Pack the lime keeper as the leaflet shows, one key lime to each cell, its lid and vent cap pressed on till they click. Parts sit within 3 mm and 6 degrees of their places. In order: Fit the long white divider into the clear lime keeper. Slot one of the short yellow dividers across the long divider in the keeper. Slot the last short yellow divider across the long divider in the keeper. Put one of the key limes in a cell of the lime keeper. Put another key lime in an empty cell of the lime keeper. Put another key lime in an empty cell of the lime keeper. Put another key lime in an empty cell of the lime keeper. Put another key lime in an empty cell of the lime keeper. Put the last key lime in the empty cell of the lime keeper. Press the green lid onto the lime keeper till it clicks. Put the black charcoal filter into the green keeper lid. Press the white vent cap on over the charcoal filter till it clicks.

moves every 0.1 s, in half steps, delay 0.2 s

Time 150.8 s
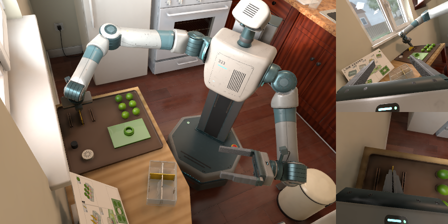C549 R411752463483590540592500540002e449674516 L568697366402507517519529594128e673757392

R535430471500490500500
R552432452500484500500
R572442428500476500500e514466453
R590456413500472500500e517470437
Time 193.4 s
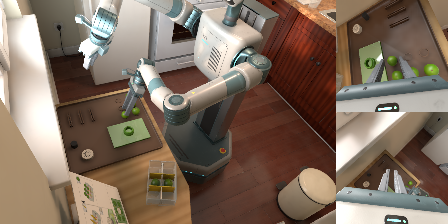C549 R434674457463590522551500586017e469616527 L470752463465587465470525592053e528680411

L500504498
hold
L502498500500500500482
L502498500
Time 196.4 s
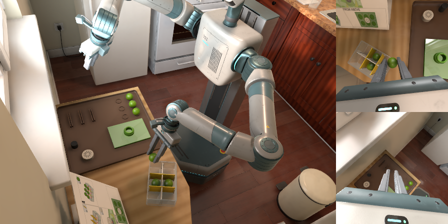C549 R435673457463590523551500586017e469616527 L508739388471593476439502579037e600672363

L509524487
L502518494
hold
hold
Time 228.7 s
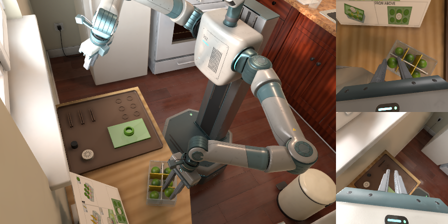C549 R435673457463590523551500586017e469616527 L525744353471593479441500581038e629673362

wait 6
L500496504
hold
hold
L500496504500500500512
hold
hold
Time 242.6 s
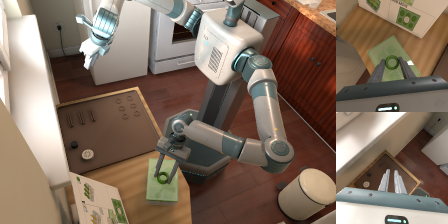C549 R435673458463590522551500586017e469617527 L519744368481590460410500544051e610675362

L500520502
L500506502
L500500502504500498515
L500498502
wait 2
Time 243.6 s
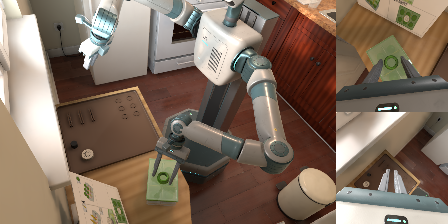C549 R435673457463590523551500586017e469616527 L519744368482591462410500544066e610675362

L475446514500508500497e480474500
L454450524500514500500e460474503
L427466534498522500500e437482507
L402488548498530500500e417494511
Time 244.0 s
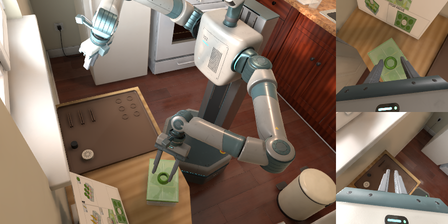C549 R435673457463590523551500586017e469616527 L517737369480591463411500546063e609672362

L383504554498536500495
L373514560500540502500
L368518561500542502497
L368518563500542502500
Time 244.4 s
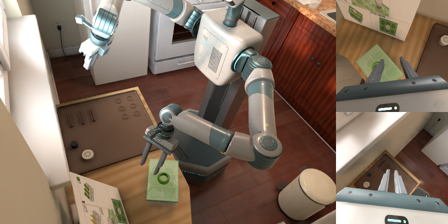C549 R434673457463590523551500586017e469616527 L502735376475591466420500560058e598670363

L368518563498542502497
L368520563498542502500e398516540
L368520561498542502497e400514544
L368520561500542504500e404512546
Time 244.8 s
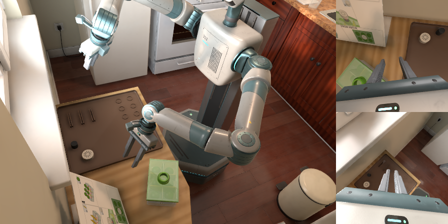C549 R435673457463590523551500586017e469616527 L481738385468591472435500576052e582672368

L368520561500542504500
L368518561500542504500
L368518561500540502500
L370518561500540502500
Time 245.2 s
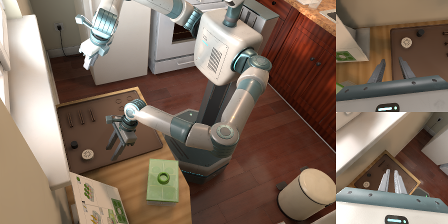C549 R434674457463590523551500586017e469616527 L460742395462590480455500589049e566674375

L370520561500540502500
L370520561500542504500
L375518558500540504500
L385516553500536504500
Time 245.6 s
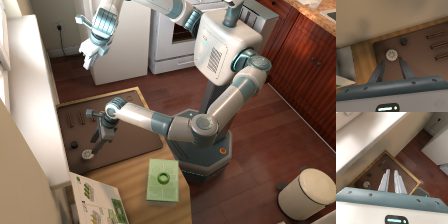C549 R434673457463590523551500586017e469616527 L439745404458590490475500597049e551677386

L406512542498530504500
L433510533498522504500
L458504521498514502500
hold
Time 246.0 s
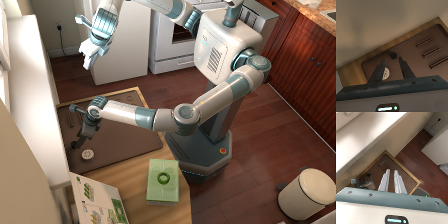C549 R434673457463590522551500586017e469616527 L421748412456590498495500600049e536681400

hold
L500498502
L502498500500500502500
hold
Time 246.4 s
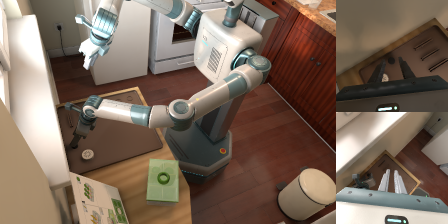C549 R434673457463590522551500586017e469616527 L417749414456590499499500600049e532682406

L502498500
hold
hold
hold
hold
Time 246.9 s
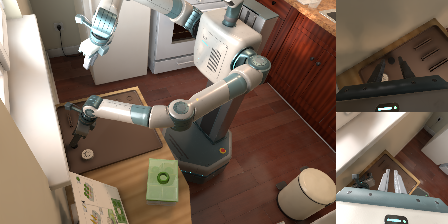C549 R434673457463590522551500586017e469616527 L417749414455589499499500600049e532682406

hold
L504498500
L506498501
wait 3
L502500500
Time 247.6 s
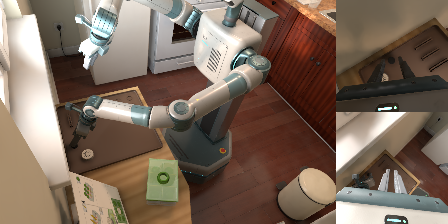C549 R434673457463590522551500586017e469616527 L417749414455589499499500600049e532682406

L500506500
L498512500
L494520499500500500497
L492522499
L492522499
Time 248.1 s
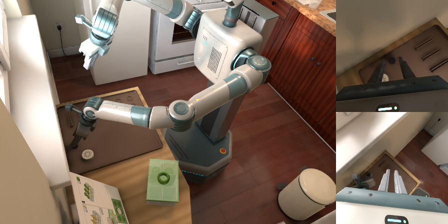C549 R434673457463590522551500586017e469616527 L417750413455589500499500600047e532682406

L494516499
L496510500500500500500
hold
hold
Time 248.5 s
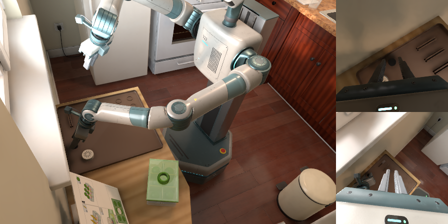C549 R434673457463590522551500586017e469616527 L415754413455590500499500600046e530685409

hold
L504498500500500500480
hold
hold
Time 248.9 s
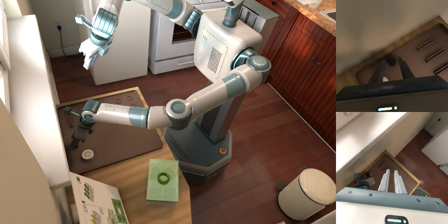C549 R434673457463590522551500586017e469616527 L415755413456590500499500600046e530685410

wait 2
L504498502500500500497
hold
L502498502500500500497
L502498502500500500497
L502498500500500500497
L504498500500500500497
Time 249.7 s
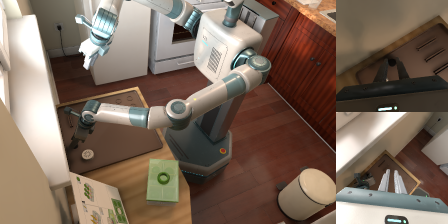C549 R434673457463590522551500586017e469616527 L415755413456590500499500600029e530685410

L504494500500500500496
L506484501
L516470495500496500505
L533454489500494502500
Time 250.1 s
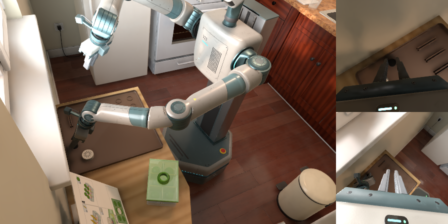C549 R434673457463590522551500586017e469616527 L415755413456590500499500600029e530685410

L558444479500488502500
L585440465500482500500
L608442457500478500500
L625446448500474498500
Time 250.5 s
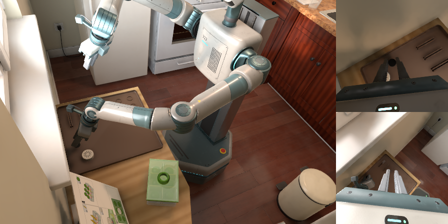C549 R434673457463590522551500586017e469616527 L420748411455589498495500600028e534682404

L635454445502472498500
L639458443502470498500e608470413
L641464442502470498500e609472421
L641466442500470498500e608470429
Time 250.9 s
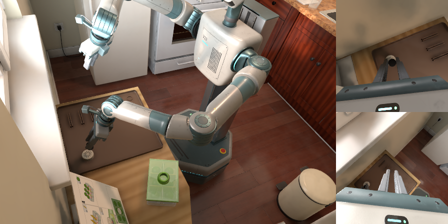C549 R434673457463590522551500586017e469616527 L436741404455589492483500599028e549676387

L643470442500470498500
L643472442500470498500
L643474442500470498500
L643478442500470498500
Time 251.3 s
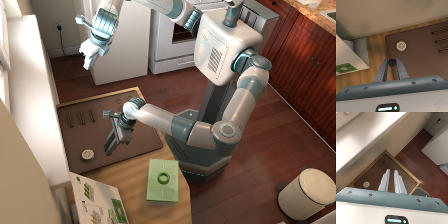C549 R435674457463590523551500586017e469616527 L461735393457589484465500594028e567671375

L645482442500468498500
L645486442500468498500
L646488440502468498500e621492472
L644492440500468498500e624492476
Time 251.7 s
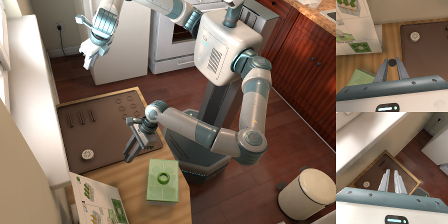C549 R435673457463590523551500586017e470617527 L483732384461589478450500587028e586669366

L637496441500470498500
L627500448500472498500
L606502459500478498500
L579502470500484498500
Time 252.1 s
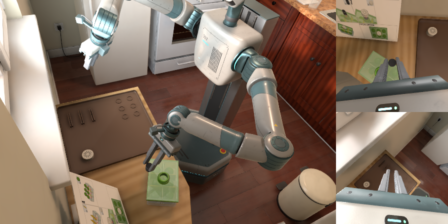C549 R435673457463590523552500586017e469616527 L506731374465589472436499577028e606668362

L550500482500490500500
L527500492500494500500
hold
hold
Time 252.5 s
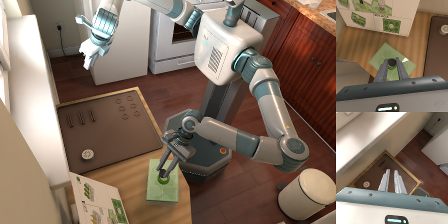C549 R435673457463590523551500586017e469616527 L518731369468589469430499571028e619669361

hold
hold
hold
L500496502
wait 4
L500498504
L498498504
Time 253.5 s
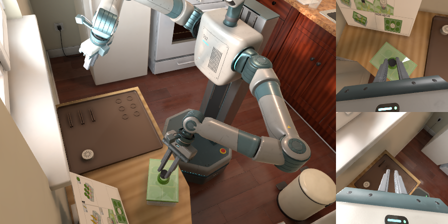C549 R435673457463590523551500586017e469616527 L519731368468590469429499570028e621669362

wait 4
L502498502
L502502502
L504508502
L504514502
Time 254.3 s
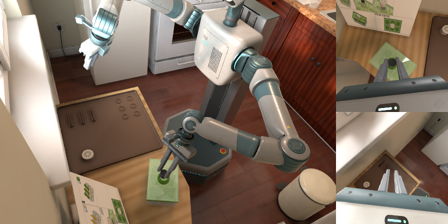C549 R435673457463590523551500586017e469616527 L518731368468590469429499570028e620669362

L502518502
L502522502
L502522502
L502522504
